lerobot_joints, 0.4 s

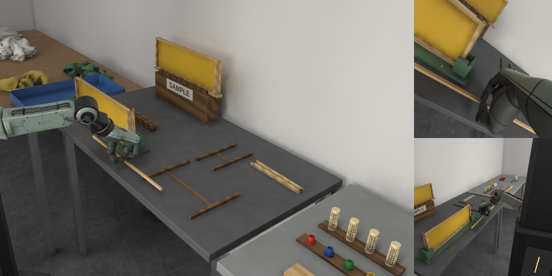R joints -55 -5 100 12 -61 -20, 294 408 33, 0 0 -100, 29 96 0, 0, tips 23 45 128, 26 66 130, 8 53 77, -14 50 68. Torso joints 821. Base. Camera 1278 -399 779, -55 70 -46, 77 63 4
{"j1.pos": -55.4, "j2.pos": -4.9, "j3.pos": 100.5, "j4.pos": 12.0, "j5.pos": -60.5, "j6.pos": -20.3, "grip.pos": 0, "thumb_x.pos": 22.8, "thumb_y.pos": 44.6, "thumb_z.pos": 128.2, "index_x.pos": 26.1, "index_y.pos": 66.3, "index_z.pos": 130.5, "middle_x.pos": 8.3, "middle_y.pos": 52.7, "middle_z.pos": 77.0, "ring_x.pos": -13.5, "ring_y.pos": 50.4, "ring_z.pos": 68.5, "t1.pos": 821.4, "forward.pos": 0.0, "left.pos": 0.0, "turn_left.pos": 0.0}

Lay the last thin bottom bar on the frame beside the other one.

{"j1.pos": -63.2, "j2.pos": -8.7, "j3.pos": 110.3, "j4.pos": 6.8, "j5.pos": -64.3, "j6.pos": -10.7, "grip.pos": 0, "thumb_x.pos": 24.3, "thumb_y.pos": 59.4, "thumb_z.pos": 120.0, "index_x.pos": 27.6, "index_y.pos": 51.6, "index_z.pos": 121.3, "middle_x.pos": 8.3, "middle_y.pos": 53.6, "middle_z.pos": 76.2, "ring_x.pos": -13.5, "ring_y.pos": 50.8, "ring_z.pos": 67.7, "t1.pos": 821.4, "forward.pos": -0.1, "left.pos": 0.0, "turn_left.pos": 0.0}
